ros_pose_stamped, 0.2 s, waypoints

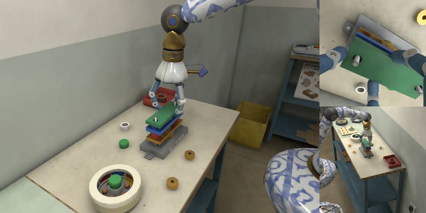R 534 82 110, 2 2 -100, 0 100 2, 61, tips 0 -48 146, 32 19 146, -26 15 146. Base. Camera 252 610 431, 46 -75 -47, -86 -52 0
pose: {position: {x: 0.5336, y: 0.0818, z: 0.1103}, orientation: {x: 0.001, y: 1.000, z: 0.009, w: 0.011}}
gripper: {position: 0.0608}
thumb: {thumb_x: 0.0000, thumb_y: -0.0480, thumb_z: 0.1462}
index: {index_x: 0.0321, index_y: 0.0192, index_z: 0.1459}
middle: {middle_x: -0.0256, middle_y: 0.0154, middle_z: 0.1463}
base: {forward: 0.0000, left: 0.0000, turn_left: 0.000}

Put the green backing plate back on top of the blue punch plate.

pose: {position: {x: 0.5336, y: 0.0819, z: 0.1091}, orientation: {x: 0.001, y: 1.000, z: 0.009, w: 0.011}}
gripper: {position: 0.0467}
thumb: {thumb_x: 0.0000, thumb_y: -0.0465, thumb_z: 0.1462}
index: {index_x: 0.0251, index_y: 0.0167, index_z: 0.1444}
middle: {middle_x: -0.0181, middle_y: 0.0134, middle_z: 0.1438}
base: {forward: 0.0000, left: -0.0001, turn_left: 0.000}
